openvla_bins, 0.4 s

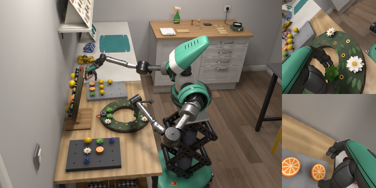R -417 -125 2292, -3 83 56, -99 -9 9, 62, tips 15 8 124, 24 85 126, 6 85 126, -10 40 66, -21 39 59. L -31 140 1904, -3 83 56, 6 56 -83, 41, tips 16 -18 124, 24 -74 125, 7 -74 125, -10 -43 56, -22 -42 51. Base. Camera 1271, 2 -83 -56

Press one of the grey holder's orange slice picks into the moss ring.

128 128 128 128 128 128 165 128 128 128 128 128 128 128 128 128 128 128 128 128 128 128 127 141 137 128 128 128 70 128 128 128 128 128 128 128 128 128 128 128 128 128 128 128 128 128 128
